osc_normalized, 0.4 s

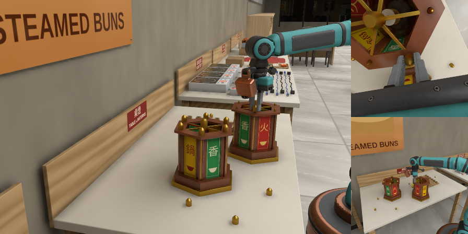R 554 294 224, 0 0 -100, -93 37 0, 18. Camera 417 1602 580, 32 -90 -29, -94 -33 0

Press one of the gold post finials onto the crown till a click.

[-0.002, -0.001, -0.061, 0.000, 0.000, 0.000, 1.00]
